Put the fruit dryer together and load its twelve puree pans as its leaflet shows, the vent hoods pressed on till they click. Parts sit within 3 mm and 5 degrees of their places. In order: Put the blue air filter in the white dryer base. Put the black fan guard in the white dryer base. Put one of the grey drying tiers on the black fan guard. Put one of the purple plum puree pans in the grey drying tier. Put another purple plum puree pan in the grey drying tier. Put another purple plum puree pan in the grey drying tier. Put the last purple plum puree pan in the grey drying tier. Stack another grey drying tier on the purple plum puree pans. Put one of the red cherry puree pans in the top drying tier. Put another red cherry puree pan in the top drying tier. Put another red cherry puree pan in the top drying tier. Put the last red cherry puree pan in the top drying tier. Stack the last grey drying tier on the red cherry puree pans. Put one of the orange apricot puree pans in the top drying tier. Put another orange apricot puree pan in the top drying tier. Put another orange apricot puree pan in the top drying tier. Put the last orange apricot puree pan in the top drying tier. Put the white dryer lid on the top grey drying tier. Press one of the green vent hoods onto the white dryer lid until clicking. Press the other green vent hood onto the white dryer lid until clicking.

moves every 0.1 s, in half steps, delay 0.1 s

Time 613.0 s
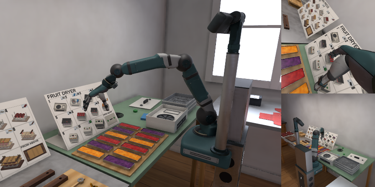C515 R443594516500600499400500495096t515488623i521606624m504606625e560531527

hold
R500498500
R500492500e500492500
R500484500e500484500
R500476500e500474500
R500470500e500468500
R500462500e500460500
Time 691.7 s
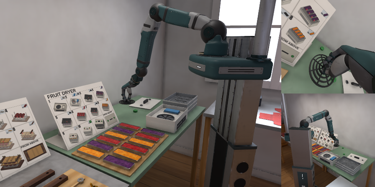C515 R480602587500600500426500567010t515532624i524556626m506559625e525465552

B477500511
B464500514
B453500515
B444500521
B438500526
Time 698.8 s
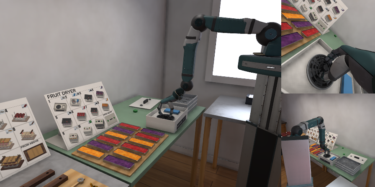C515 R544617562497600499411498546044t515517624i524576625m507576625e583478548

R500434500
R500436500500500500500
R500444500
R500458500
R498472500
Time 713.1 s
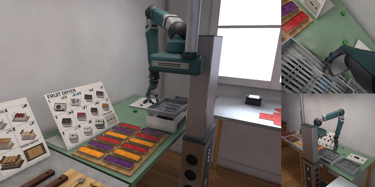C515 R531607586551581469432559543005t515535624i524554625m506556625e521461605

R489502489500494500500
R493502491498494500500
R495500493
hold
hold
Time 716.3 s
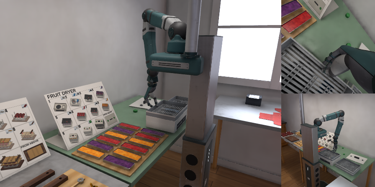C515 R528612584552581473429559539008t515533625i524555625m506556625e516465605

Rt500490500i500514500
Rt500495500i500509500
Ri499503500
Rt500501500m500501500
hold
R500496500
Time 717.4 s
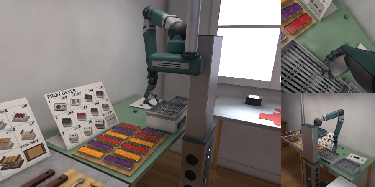C515 R528608584552581473429559539029t515525625i524568625m506568625e517460603

R500458498
R500470500
R500482500
hold
hold
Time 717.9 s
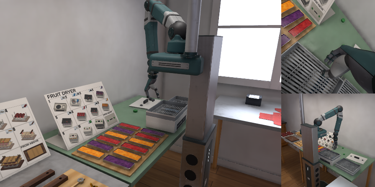C515 R528597584552581473429559539029t515525625i524568625m506568625e519450599

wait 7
Rt500499500i500502501
Rt500492501i499511502m499493496
Rt500479502i497524502m499479478
Rt500469499i493530498m499477462
Rt500472497i493523497m498486461
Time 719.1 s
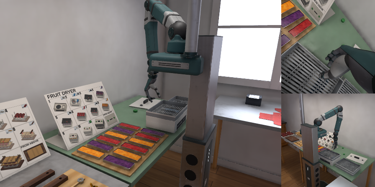C515 R528597584552581473429559539043t515511626i522586628m507553611e519450599

Ri494515496m501495472
Rm501498490
Ri499502499m501499494
hold
hold
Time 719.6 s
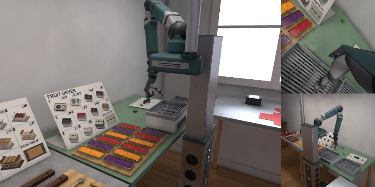C515 R528597584552581473429559539069t515488623i516603625m506543576e519450599

R498500500t500502501i499498501
R492502497498506500500t500517502i499487501
R485504491496514498500
R471508483492526495500t500512500i500489499
R460514474491534493500t500507499i500491499
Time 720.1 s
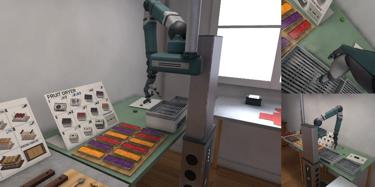C515 R526597582551580468432560543048t515503625i515590626m506543574e518450598

R451518463489546491500t500501500i500501500
R448520455489554487500t500506500i500494500m500500499
R449520449490558483500i500496500m500501500
R455522444492558479500t500503500i500496500
R460522438496558478500t500498500i500499500m500500501
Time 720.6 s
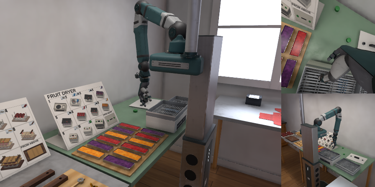C515 R513602570539571441463571560038t515510625i515582625m506544574e504456592

R464522434498558474500t501503500i501494500m500500499
R462522432503556470500t500502500i500499500m500499500
R458522432507554469500t500504500i500496500
R442522434513548469500t500501500i500503500m500500501
R423520440517540469500
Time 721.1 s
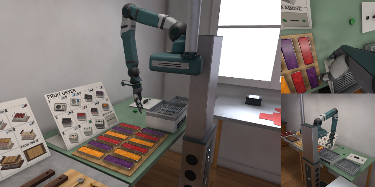C515 R502607552524565428513572568033t515512625i515579625m506543574e485463577

R409518443519532472500
R405514443520526476500i500501500
R407514439522522478500
R412512431524520482500
R421512424526518484500
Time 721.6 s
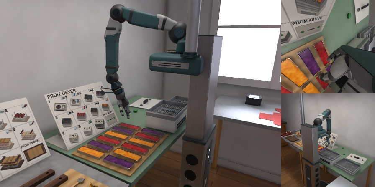C515 R479612536523573435545551573035t515513625i515582625m506544575e471469548

R426512417527518487500
R432512411529516487500
R438512408531516489500
R447510405531514493500
R453510401531514495500
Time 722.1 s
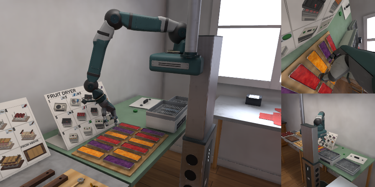C515 R463615515524584452559527576035t515513625i515582625m506544575e468479521

R461510404530512497500
R469510409528510499500
R475508423524508500500
R482506438518506502500
R488504457512504501500
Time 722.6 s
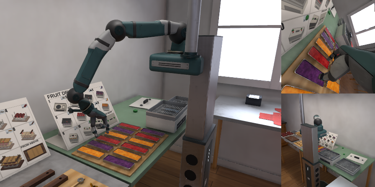C515 R454618490522594475567504574035t515513625i515582625m506544575e473493500

R493504471508504501500
R497502488504502500500
hold
hold
hold
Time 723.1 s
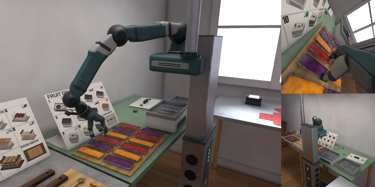C515 R453619485521596480569500573035t515513625i515582625m506544575e475498496

hold
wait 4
R500512500
R500524502
R502536502
R500540502
